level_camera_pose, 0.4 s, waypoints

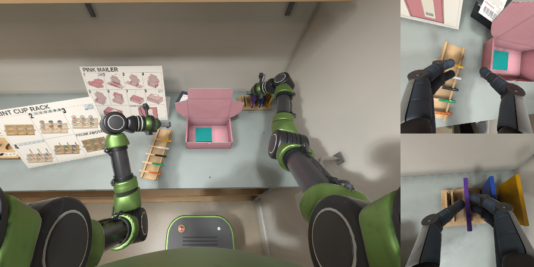R 319 706 716, 5 82 57, 100 -7 1, 9, tips 0 -13 145, 12 13 147, -12 14 146. L -182 634 429, 18 86 47, 98 -21 1, 45, tips 0 32 145, 12 -31 146, -12 -30 146. Base. Head 0 58. Camera 800, 0 85 53, 100 0 0
R580677429505582557600493501009t500500500i500500500m500500500 L454658357518586547598479501045t500500500i500500500m500500500 B500500500 E500500

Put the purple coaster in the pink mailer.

R580665429504582557600494501004i500498500m500493500
